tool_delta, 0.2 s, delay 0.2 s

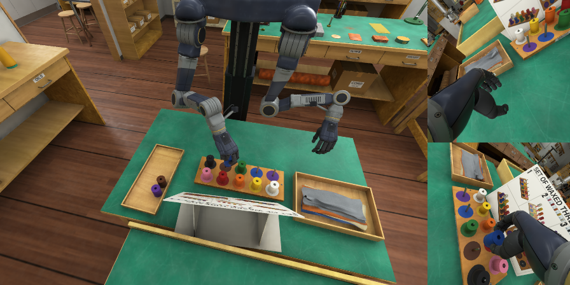R 66 693 490, 0 100 0, 58 0 -82, 30, tips 15 23 125, 24 68 125, 7 69 126, -10 43 56, -22 42 51. L 493 741 596, -12 99 2, 22 0 98, 47, tips 15 -16 124, 21 -78 125, 4 -78 125, -13 -78 122, -28 -80 109. Base. Camera 836, 0 77 64, 100 0 0

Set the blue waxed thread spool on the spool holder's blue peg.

R566547500499500504485t501512498i499495499m500494498r500499500l501500501 L500500500500500500499t500500500i500500500r500500500l500500500 B500500500
